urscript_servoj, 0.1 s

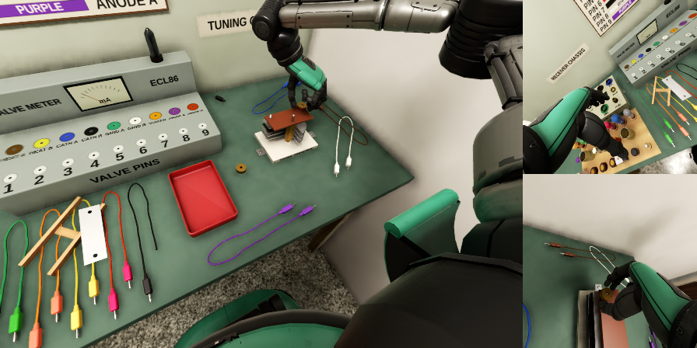R joints 113 49 -116 85 83 -108 152, 507 -381 904, 0 0 -100, -51 -86 0, 28, tips 14 25 124, 24 68 125, 7 69 126, -10 40 66, -22 39 60. L joints 85 127 -52 140 105 -66 20, 320 378 1071, 0 0 -100, -100 0 0, 96, tips 15 12 123, 21 -106 124, 4 -106 125, -13 -107 122, -28 -104 102. Torso joints 222. Base. Head -28 47. Camera 134 -37 1261, 49 -32 -81, -46 -89 7
servoj([1.9658, 0.8631, -2.0316, 1.4780, 1.4543, -1.8911, 2.6475]) # right
rq_move(180) # right
set_thumb([0.014, 0.025, 0.124]) # right
set_index([0.024, 0.068, 0.125]) # right
set_middle([0.007, 0.069, 0.126]) # right
set_ring([-0.010, 0.040, 0.066]) # right
set_little([-0.022, 0.039, 0.060]) # right
servoj([1.4878, 2.2232, -0.9032, 2.4475, 1.8291, -1.1432, 0.3440]) # left
rq_move(0) # left
set_thumb([0.015, 0.012, 0.123]) # left
set_index([0.021, -0.106, 0.124]) # left
set_middle([0.004, -0.106, 0.125]) # left
set_ring([-0.013, -0.107, 0.122]) # left
set_little([-0.028, -0.104, 0.102]) # left
set_torso([0.222])
set_base([0.000, 0.000, 0.0000])
set_head([-0.4814, 0.8199])

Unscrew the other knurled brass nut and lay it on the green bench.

servoj([1.9618, 0.8644, -2.0321, 1.4797, 1.4514, -1.8859, 2.6488]) # right
set_thumb([0.015, 0.025, 0.124]) # right
set_little([-0.021, 0.039, 0.060]) # right
